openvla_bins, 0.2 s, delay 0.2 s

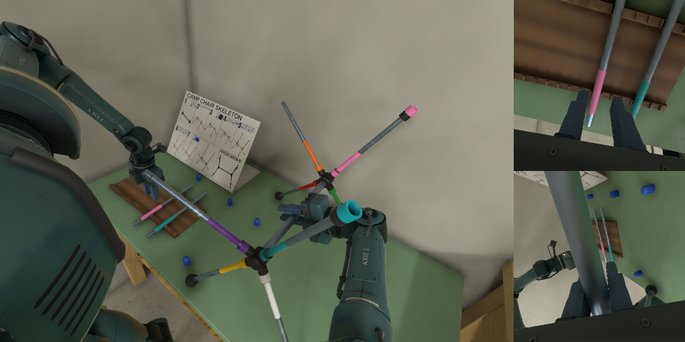R 71 108 624, -76 -3 65, 28 89 37, 18. L -348 76 803, -8 78 62, 82 40 -41, 28. Base. Camera 677, 8 -78 -61

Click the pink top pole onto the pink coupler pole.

128 128 128 128 128 128 0 126 144 139 128 128 129 65 128 128 128
